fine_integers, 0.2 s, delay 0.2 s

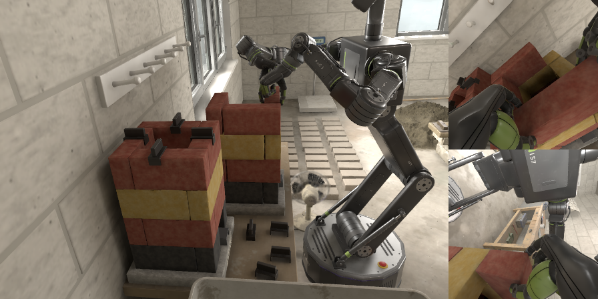R 446 82 425, 9 63 -77, -99 16 2, 31, tips 15 16 125, 14 79 125, 6 45 63, -10 43 56, -22 42 51. L 472 233 424, 0 3 -100, -99 15 0, 32, tips 13 -14 124, 14 -77 125, 6 -45 63, -10 -43 56, -22 -42 51. Base. Camera 659 1380 813, 0 -90 -44, -100 4 -7
44571,8190,42522,-16549,19571,6094,3125,1537,1563,12453,1447,7910,12538,624,4464,6291,-1011,4319,5580,-2187,4183,5094,47210,23274,42430,-20340,23709,313,3230,1326,-1388,12441,1384,-7733,12543,647,-4503,6265,-973,-4275,5580,-2197,-4178,5084,0,0,0

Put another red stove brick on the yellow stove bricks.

44431,7953,42647,-16573,19533,6126,1630,1384,4661,11658,1811,4993,11809,624,4415,6317,-1042,4264,5595,-2118,4096,5162,47163,23243,42668,-20440,23619,290,1684,1452,-4587,11647,1817,-4675,11734,649,-4505,6257,-983,-4297,5575,-2162,-4180,5074,2,-4,0
